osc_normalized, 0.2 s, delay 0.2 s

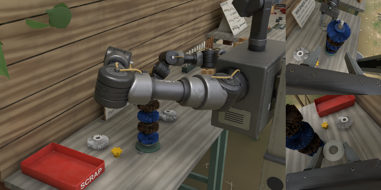R 576 -3 159, 6 76 -64, 100 -8 0, 55. L 466 196 326, 13 -68 -72, -98 -18 0, 67. Camera -326 1299 914, 51 -76 -41, -83 -56 0

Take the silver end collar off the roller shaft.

[0.005, -0.005, -0.290, 0.000, 0.000, 0.000, 0.19, -0.002, 0.001, 0.011, -0.008, 0.002, 0.002, -0.22]
